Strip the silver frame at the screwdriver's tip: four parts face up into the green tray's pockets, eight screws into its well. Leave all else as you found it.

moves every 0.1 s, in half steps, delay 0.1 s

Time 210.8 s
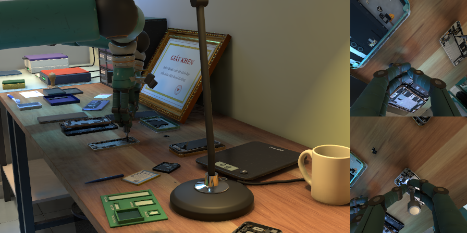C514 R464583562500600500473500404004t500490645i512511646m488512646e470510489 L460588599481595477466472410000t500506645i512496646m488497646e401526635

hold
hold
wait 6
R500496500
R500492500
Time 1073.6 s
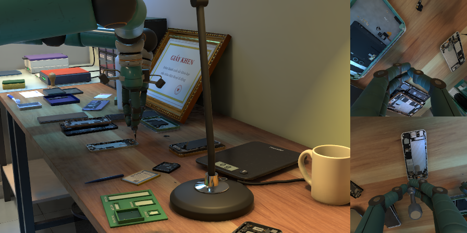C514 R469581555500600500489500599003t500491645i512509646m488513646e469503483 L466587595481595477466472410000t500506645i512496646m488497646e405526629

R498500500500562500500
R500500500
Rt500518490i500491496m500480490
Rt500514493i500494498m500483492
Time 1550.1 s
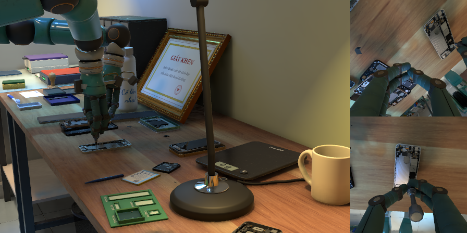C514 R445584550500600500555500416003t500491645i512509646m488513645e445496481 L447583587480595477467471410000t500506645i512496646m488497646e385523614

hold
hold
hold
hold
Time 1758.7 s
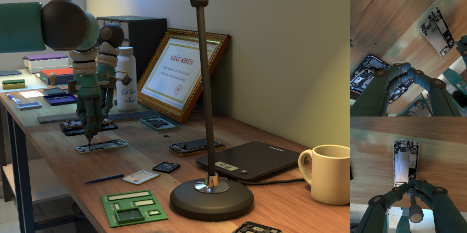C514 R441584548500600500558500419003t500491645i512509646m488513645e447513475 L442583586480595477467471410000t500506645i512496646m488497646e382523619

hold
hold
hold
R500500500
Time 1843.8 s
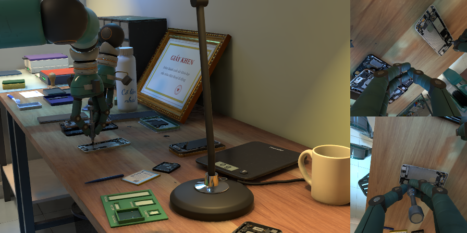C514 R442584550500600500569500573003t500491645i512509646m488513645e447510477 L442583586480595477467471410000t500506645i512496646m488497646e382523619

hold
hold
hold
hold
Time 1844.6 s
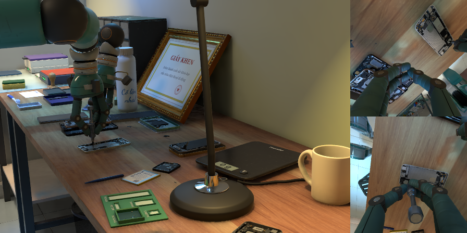C514 R442584549500600500569500573003t500491645i512509646m488513645e447510477 L443583586480595477467471410000t500506645i512496646m488497646e382523619

Rt500515492i500494497m500482492
R500500500t500514493i500495498m500483493
R500502500
R500504500
R500504500
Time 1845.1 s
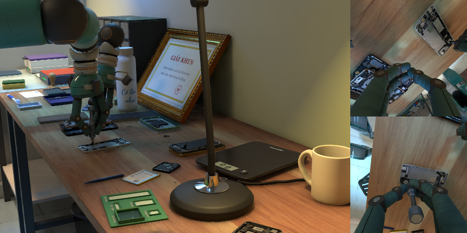C514 R442584549500600500569500573004t500490645i512509646m488513646e447510477 L443583586480595477467471410000t500506645i512496646m488497646e382523619

Rt500515492i500494497m500482492
R500504500t500518491i500492497m500480491
Rt500520490i500490496m500479490
Rt500520489i500489496m500478490
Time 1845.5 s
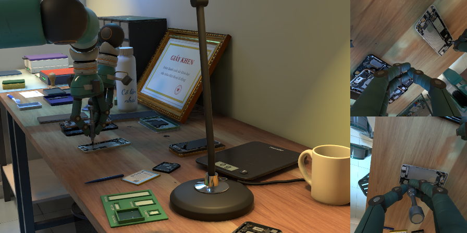C514 R442584549500600500569500573003t500491645i512509646m488513645e447510477 L442583586480595477467471410000t500506645i512496646m488497646e382523619

hold
hold
hold
hold
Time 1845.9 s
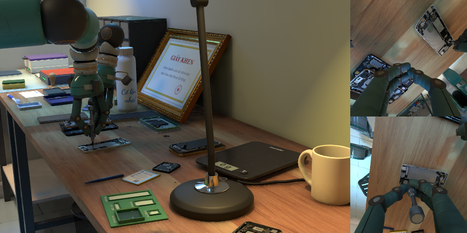C514 R442584550500600500569500573003t500491645i512509646m488513645e447510477 L442583586480595477467471410000t500506645i512496646m488497646e382523619

hold
hold
hold
hold
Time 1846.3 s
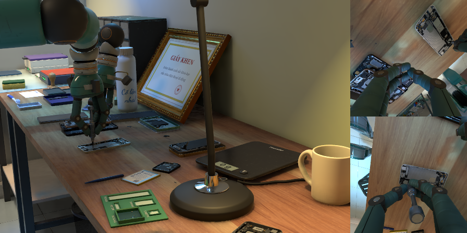C514 R442584550500600500569500573003t500491645i512509646m488513645e447510477 L442583586480595477467471410000t500506645i512496646m488497646e382523619

hold
R500502500
R500498500
hold
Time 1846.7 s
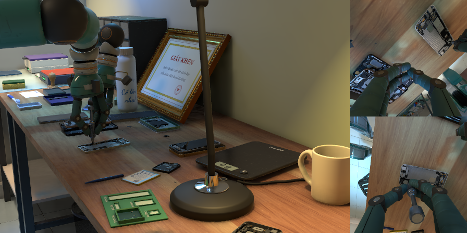C514 R442584550500600500569500573003t500491645i512509646m488513645e447510477 L443583586480595477467471410000t500506645i512496646m488497646e382523619

Rt500515493i500494497m500482492
R500500498t500514494i500495498
R500502498
R500504500t500514493m500483493
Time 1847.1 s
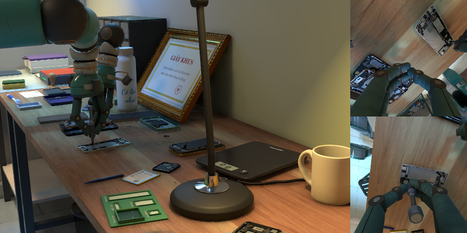C514 R442584549500600500569500573004t500490645i512509646m488513645e447510477 L443583586480595477467471410000t500506645i512496646m488497646e382523619

R500504500
Rt500516492i500494497m500482492
Rt500518491i500492496m500480491
R500504500t500520490i500490496m500479490
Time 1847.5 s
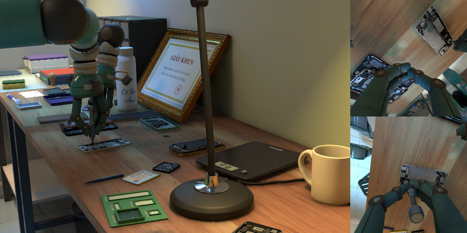C514 R442584549500600500569500573003t500491645i512509646m488513645e447510477 L442583586480595477467471410000t500506645i512496646m488497646e382523619

Rt500521489i500489496m500478490
hold
Ri500489495
hold
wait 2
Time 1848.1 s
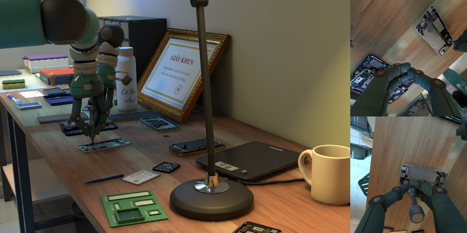C514 R442584549500600500569500573003t500491645i512509646m488513645e447510477 L442583586480595477467471410000t500506645i512496646m488497646e382523619

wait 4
R500504498500494500500
R500504498500470500500
R500504498500440500500e500498500
R499504496498416500500
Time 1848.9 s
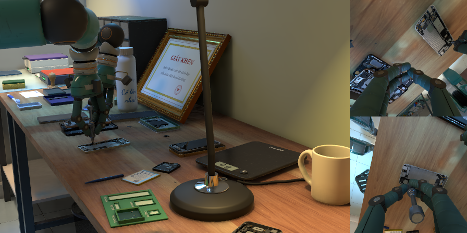C514 R442584549500600500551500586003t500491645i512509646m488513645e447510476 L442583586480595477467471410000t500506645i512496646m488497646e382523619

R501504496498402500500
R502504498500396502500e500502500
R502504498500394502500
R503504495500394500500
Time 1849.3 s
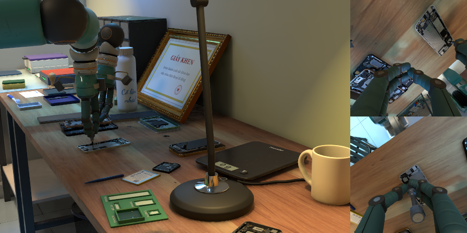C514 R442584549500600500490500599003t500491645i512509646m488513645e447510476 L443583586480595477467471410000t500506645i512496646m488497646e382523619

R503504495500396500500
R504504497498396500500e500500500
R504504499498402500500
R502504500500436500500
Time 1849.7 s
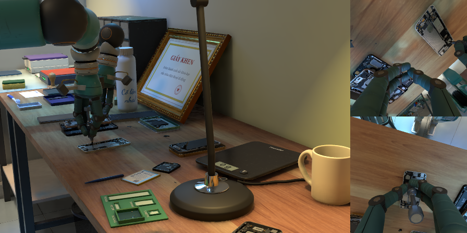C514 R443584548500600500419500559003t500491645i512509646m488513645e447511475 L442583586480595477467471410000t500506645i512496646m488497646e382523619

R500504498500474500500
hold
hold
hold
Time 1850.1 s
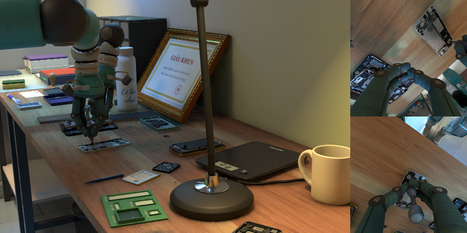C514 R443584548500600500413500549003t500491645i512509646m488513645e447511475 L442583586480595477467471410000t500506645i512496646m488497646e382523619

hold
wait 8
R502504500498472500500
R502504500498440500500
R502504500500416500500e500500502
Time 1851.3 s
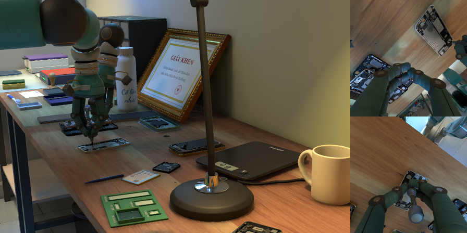C514 R443584548500600500407500537003t500491645i512509646m488513645e447511475 L442583586480595477467471410000t500506645i512496646m488497646e382523619

R502504502500402500500
R504504501500396500500
R502504502498396500500e499500506
R502504502498396500500
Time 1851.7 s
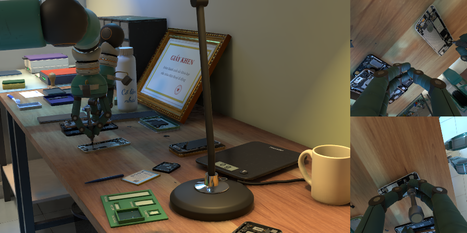C514 R444584549500600500405500468003t500491645i512509646m488513645e447511475 L442583586480595477467471410000t500506645i512496646m488497646e382523619

R501504504500396500500
R501504504500396500500
R501504504498402500500e499500508
R500504502498438500500
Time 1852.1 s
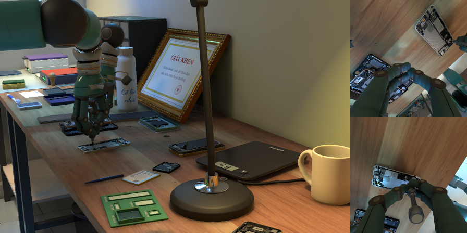C514 R444584549500600500446500416003t500491645i512509646m488513645e447512476 L442583586480595477467471410000t500506645i512496646m488497646e382523619

hold
R500504500500496500500
hold
hold
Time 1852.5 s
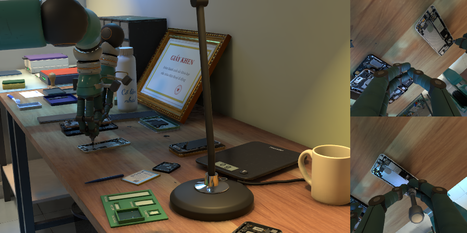C514 R444584550500600499471500404003t500491645i512509646m488513645e447511477 L442583586480595477467471410000t500506645i512496646m488497646e382523619

hold
hold
hold
hold
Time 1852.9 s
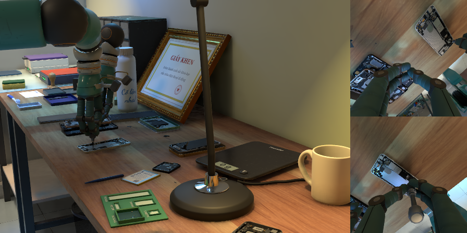C514 R444584550500600499471500404003t500491645i512509646m488513645e447511477 L442583586480595477467471410000t500506645i512496646m488497646e382523619

hold
hold
hold
hold
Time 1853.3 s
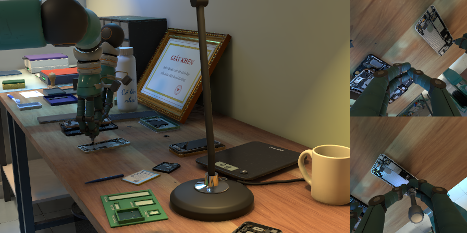C514 R444584550500600499471499404003t500491645i512509646m488513645e447511477 L442583586480595477467471410000t500506645i512496646m488497646e382523619

hold
hold
R500500500
R500496500
R500488500
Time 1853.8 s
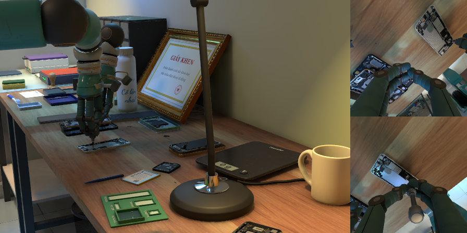C514 R444584549500600499471499404003t500491645i512509646m488513645e447511477 L442583586480595477467471410000t500506645i512496646m488497646e382523619

R498480500502508500500t500515493i500494498m500482492
R500484498502544500500t500514493i500495498
R501494496500582500500
R499500496500600500500e500494500
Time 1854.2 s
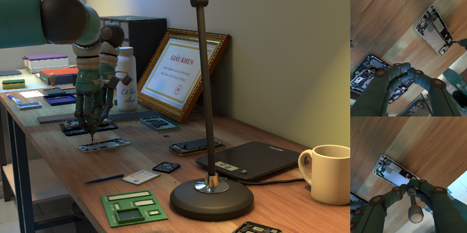C514 R444581549500600500459500409004t500490645i512509646m488513646e447510476 L442583586480595477467471410000t500506645i512496646m488497646e382523619

R500502498500602500500t500517492i500493497m500481492
R498500498500602500500t500519490i500491496m500479491
R497500496500604500500t500521489i500489495m500478490e500496498
R497500496500604500500m500478489
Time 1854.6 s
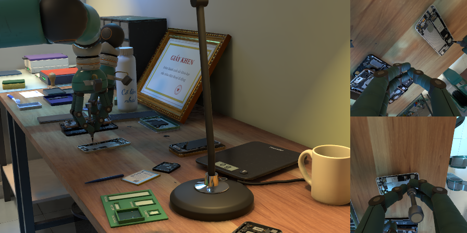C514 R444581549500600500405500470003t500491645i512509646m488513646e447509475 L443583586480595477467471410000t500506645i512496646m488497646e382523619

R498498498500604500500
R496500499500602500500e500494498
R496500501500604500500
R496500501502604500500
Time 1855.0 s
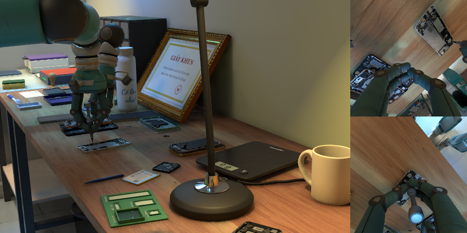C514 R443581548500600499410500544003t500491645i512509646m488513646e447508475 L443583586480595477467471410000t500506645i512496646m488497646e382523619

R496500501502604500500e500496498
R496500501500604500500
R496500503500602500500
R496502503500604500500e499494506
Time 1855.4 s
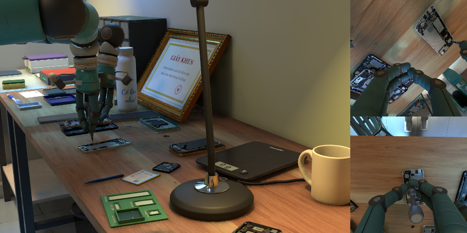C514 R442581548500600500466500594003t500491645i512509646m488513646e447508476 L443583586480595477467471410000t500506645i512496646m488497646e382523619

R499500504500604500500
R499498504500604500500
R499500504502604500500
R501500504502604500500e499492504
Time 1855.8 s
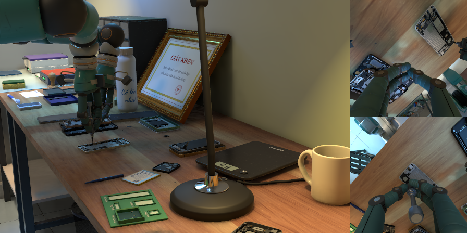C514 R442581549500600499541501591003t500491645i512509646m488513646e447508477 L443583586480595477467471410000t500506645i512496646m488497646e382523619

R501500504500604500500
R503498504500604500500
R502500502500596500500
R502500502502560500500
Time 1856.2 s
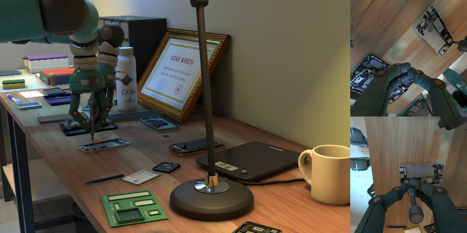C514 R442581550500600499592500538003t500491645i512509646m488513646e447507477 L442583586480595477467471410000t500506645i512496646m488497646e382523619

R500500500500522500500
R500500500500504500500t500518490i500492496m500480490
Rt500514493i500495498m500483492
hold
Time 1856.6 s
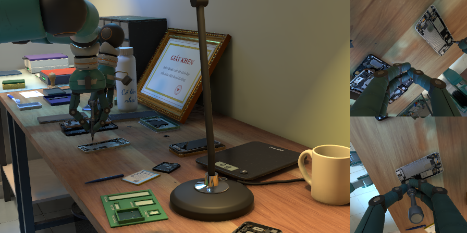C514 R442582550500600500598500521003t500491645i512509646m488513646e447507477 L443583586480595477467471410000t500506645i512496646m488497646e382523619

hold
hold
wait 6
R500500502500544500500e499490504
R502500502500588500500
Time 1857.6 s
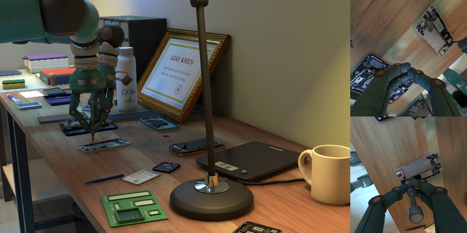C514 R442582550500600500600500509004t500490645i512509646m488513646e447506478 L443583586480595477467471410000t500506645i512496646m488497646e382523619

R504498501500604500500t500516492i500494497m500482492
R504500499500606500500t500518491i500492497m500480491
R504500499500606500500t500520490i500490496m500479490
R504500499500600500500t500521488i500489495m500478489e500494498
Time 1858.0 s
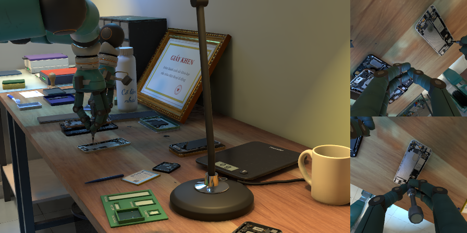C514 R443582550500600500578500437003t500491645i512509646m488513646e447506478 L443583586480595477467471410000t500506645i512496646m488497646e382523619

R502506498500562500500
R501512496500524500500
R501512496t500518491i500492497m500479491
R500510498t500514493i500495498m500482492
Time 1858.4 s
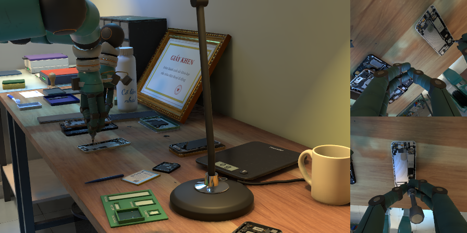C514 R443583550499600500557500418003t500491645i512509646m488513646e447506478 L443583586480595477467471410000t500506645i512496646m488497646e382523619

R500506500
R500506500
R500504500
R500504500
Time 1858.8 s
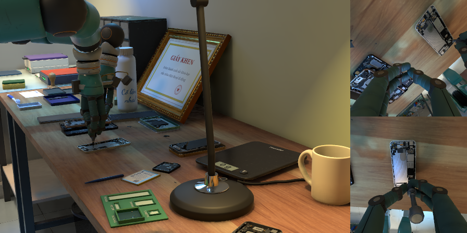C514 R443584550500600500557500418004t500490645i512509646m488513646e447507478 L443583586480595477467471410000t500506645i512496646m488497646e382523619

Rt500516492i500493497m500481491
Rt500519490i500491496m500479490
Rt500521489i500489495m500478489
hold
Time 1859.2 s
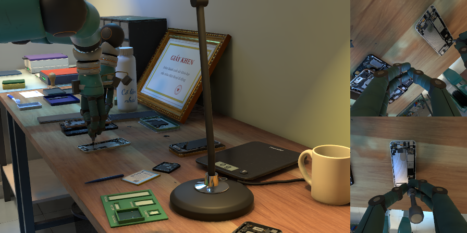C514 R443584550500600500557500418003t500491645i512509646m488513645e447507478 L442583586480595477467471410000t500506645i512496646m488497646e382523619

hold
Ri500490496
hold
hold
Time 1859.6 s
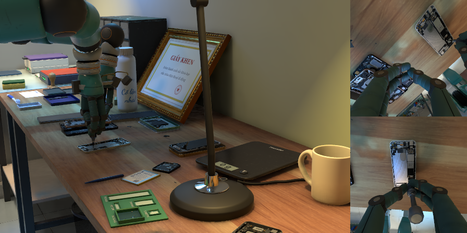C514 R443584550500600500557500418003t500491645i512509646m488513645e447507478 L442583586480595477467471410000t500506645i512496646m488497646e382523619

hold
hold
hold
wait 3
R500500500
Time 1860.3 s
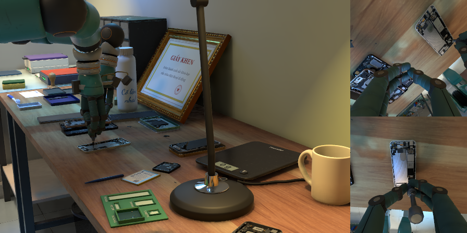C514 R443584550500600500557500418003t500491645i512509646m488513645e447507478 L442583586480595477467471410000t500506645i512496646m488497646e382523619

R500498500
R498498500
Rt500515493i500494498m500482492
R500500500t500514493i500495498m500483492
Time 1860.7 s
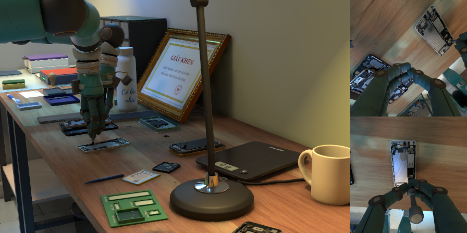C514 R443584550499600500557500418003t500491645i512509646m488513645e447507478 L443583586480595477467471410000t500506645i512496646m488497646e382523619

R500502500
R500504500
R500504500
hold
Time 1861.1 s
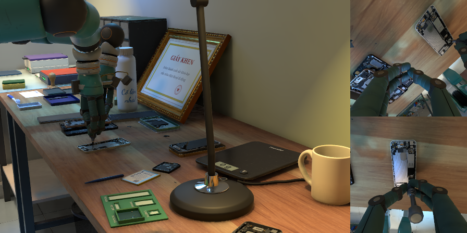C514 R443584550500600500557500418004t500490645i512509646m488513645e447507478 L443583586480595477467471410000t500506645i512496646m488497646e382523619

Rt500517492i500493497m500481492
Rt500519490i500491496m500479490
Rt500521489i500489496m500478490
hold
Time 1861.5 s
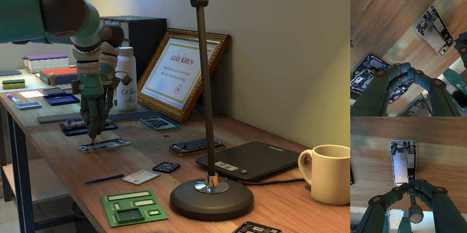C514 R443584550500600500557500418003t500491645i512509646m488513645e447507478 L442583586480595477467471410000t500506645i512496646m488497646e382523619

hold
hold
hold
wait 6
R500500500
